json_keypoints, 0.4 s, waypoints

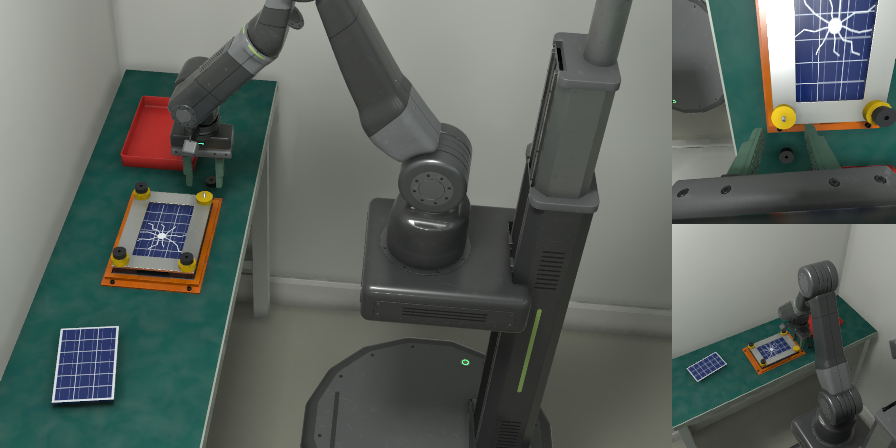R 488 -110 75, 0 0 -100, 100 4 0, 46. Base. Camera 167 1401 1376, 3 -74 -68, -100 -8 4
{"arm": {"points": [487.6, -109.7, 195.4, 455.1, -111.6, 75.3, 521.0, -108.8, 75.5]}, "base": [0.0, 0.0, 0.000]}

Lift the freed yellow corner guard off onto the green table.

{"arm": {"points": [488.3, -101.4, 170.6, 455.7, -96.6, 50.6, 520.9, -105.7, 50.6]}}
